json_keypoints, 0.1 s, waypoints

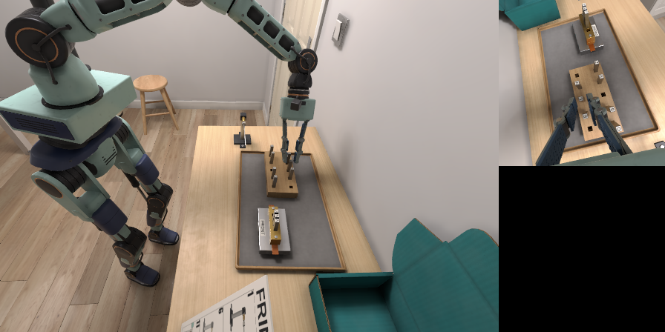R 660 102 90, 9 -43 -90, -97 -22 1, 25. Base. Camera 625 -472 586, -12 70 -71, 97 22 6
{"arm": {"points": [649.0, 153.8, 197.6, 681.9, 106.9, 89.8, 638.0, 96.9, 90.2]}, "base": [0.0, 0.0, 0.000]}

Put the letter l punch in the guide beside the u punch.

{"arm": {"points": [648.8, 153.8, 189.9, 681.8, 107.0, 82.1, 638.0, 97.0, 82.4]}, "base": [-0.3, -0.3, 0.000]}
